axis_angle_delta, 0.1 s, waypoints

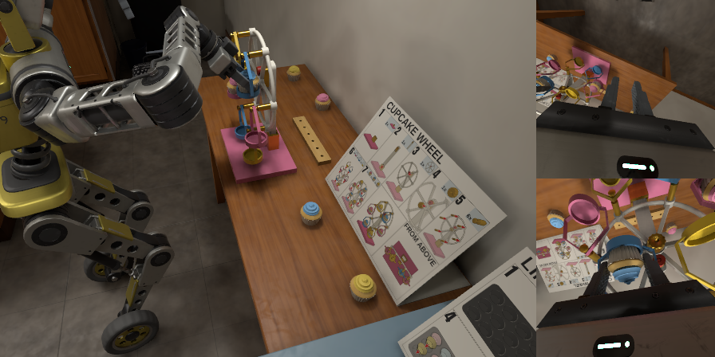R 493 -204 300, 65 -17 -75, 25 97 0, 58. L 318 202 372, 18 -29 -94, 18 95 -26, 24. Base. Camera 117 -960 768, 36 62 -70, 86 -50 0

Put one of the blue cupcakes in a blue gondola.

right position: 0.0 0.0 0.0; gripper: 7.2
left position: 0.0 0.0 0.0; rotation: 0.40 -0.39 0.83 0.6
base: 0.0 0.0 0.0
